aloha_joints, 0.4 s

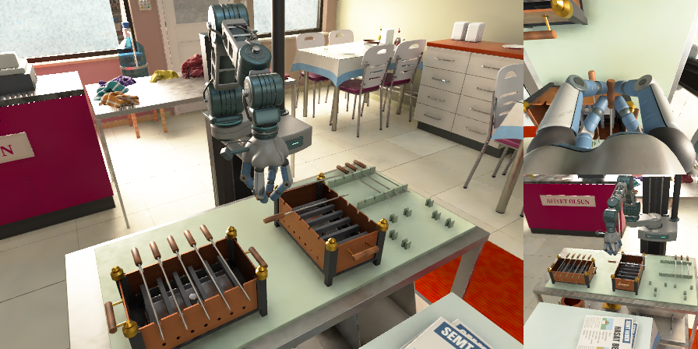R joints 67 -58 21 99 0 60 -142, 514 -216 162, 0 0 -100, -67 74 0, 19, tips 0 -18 155, 19 0 156, 0 19 156, -18 0 156. Torso joints 571. Base. Camera 1156 -561 623, -78 40 -49, 48 88 -3
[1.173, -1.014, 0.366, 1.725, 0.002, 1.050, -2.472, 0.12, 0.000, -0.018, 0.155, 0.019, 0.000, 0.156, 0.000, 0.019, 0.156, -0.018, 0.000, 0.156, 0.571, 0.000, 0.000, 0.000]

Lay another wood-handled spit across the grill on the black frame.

[1.178, -1.012, 0.394, 1.748, -0.013, 0.998, -2.457, 0.02, 0.000, -0.005, 0.149, -0.005, 0.000, 0.142, 0.000, -0.004, 0.143, 0.006, 0.000, 0.142, 0.571, 0.000, 0.000, 0.000]
